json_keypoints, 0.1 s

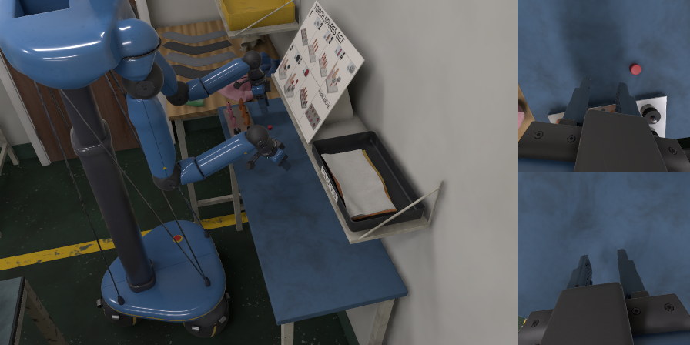R 501 -190 68, 47 18 -86, 36 -93 0, 38. L 569 171 74, 17 -8 -98, -46 -89 0, 37. Base. Camera 18 -1366 1196, 23 70 -68, 94 -35 -4
{"right": {"points": [444.4, -212.4, 171.0, 490.7, -163.1, 67.7, 511.4, -217.4, 67.4]}, "left": {"points": [548.2, 180.6, 191.6, 555.5, 145.0, 73.7, 581.6, 196.0, 73.9]}, "base": [0.0, 0.0, 0.000]}

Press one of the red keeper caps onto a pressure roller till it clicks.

{"right": {"points": [448.6, -252.1, 167.5, 499.1, -207.2, 64.2, 515.4, -263.0, 64.3]}, "left": {"points": [547.8, 175.2, 190.1, 555.3, 139.6, 72.3, 581.3, 190.7, 72.4]}, "base": [0.0, 0.1, 0.000]}
